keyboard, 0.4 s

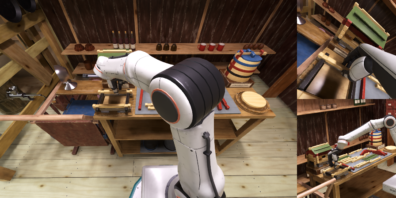R -202 560 584, -1 100 0, 1 0 100, 13, tips 21 49 176, 34 82 178, 9 83 178, -14 60 80, -31 59 72. Base. Camera 634, 0 74 67, 100 0 0

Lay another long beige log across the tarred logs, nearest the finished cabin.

> z7 thumb -1 -13 3 index 1 8 2 middle 0 7 2
